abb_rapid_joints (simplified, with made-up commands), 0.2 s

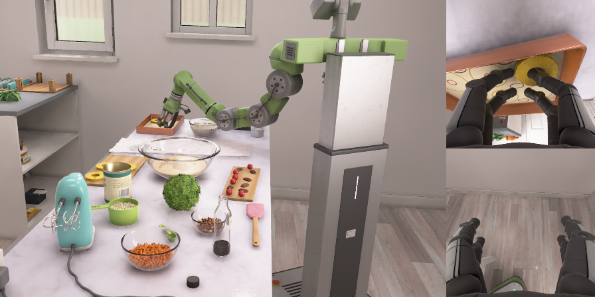R joints 25 -16 92 85 113 156 -157, 479 -380 1150, 64 -30 -71, -42 -91 0, 126, tips 18 -74 147, 18 74 147, -18 74 147, -18 -74 147. L joints 29 32 30 62 128 128 57, 611 521 936, 27 26 -93, -70 72 0, 22, tips 18 20 147, 18 -18 146, -18 -14 145, -18 14 145. Torso joints 634. Base. Camera -1472 1184 1519, 86 -40 -30, -42 -91 3
T_ROB_R: MoveAbsJ [24.9,-16.3,92.3,84.7,113.4,155.7,-156.8], v10, fine, tool0;
T_ROB_R: g_MoveTo 126.1;
T_ROB_R: Set_thumb [18.4,-73.9,146.7];
T_ROB_R: Set_index [18.4,73.6,146.7];
T_ROB_R: Set_middle [-18.4,73.6,146.7];
T_ROB_R: Set_ring [-18.4,-73.7,146.7];
T_ROB_L: MoveAbsJ [29.3,32.2,29.5,62.3,128.4,128.4,56.7], v10, fine, tool0;
T_ROB_L: g_MoveTo 22.1;
T_ROB_L: Set_thumb [18.1,19.9,146.6];
T_ROB_L: Set_index [18.4,-18.2,146.4];
T_ROB_L: Set_middle [-18.4,-13.7,145.2];
T_ROB_L: Set_ring [-18.4,14.3,145.2];
Set_torso [634.3];
Set_base [0.0,0.0,0.0];

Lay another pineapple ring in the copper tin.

T_ROB_R: MoveAbsJ [25.0,-16.3,92.3,84.7,113.5,155.7,-156.7], v10, fine, tool0;
T_ROB_L: MoveAbsJ [29.3,32.8,30.5,61.6,127.4,130.0,55.5], v50, fine, tool0;
T_ROB_L: g_MoveTo 32.4;
T_ROB_L: Set_thumb [18.1,23.9,146.6];
T_ROB_L: Set_index [18.4,-24.3,146.3];
T_ROB_L: Set_middle [-18.4,-23.7,146.2];
T_ROB_L: Set_ring [-18.4,23.3,146.2];
Set_base [-0.2,0.0,0.0];
